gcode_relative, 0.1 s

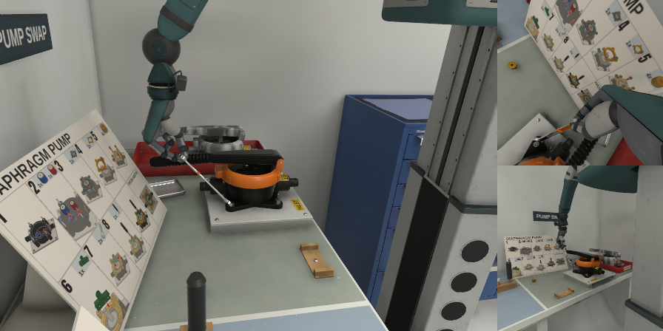R 583 50 176, -57 -15 -81, 78 20 -59, 0, tips 14 42 123, 18 50 124, 7 45 63. Base. Camera 455 800 478, -3 -92 -39, -100 2 4

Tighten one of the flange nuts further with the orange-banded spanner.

G4 P0
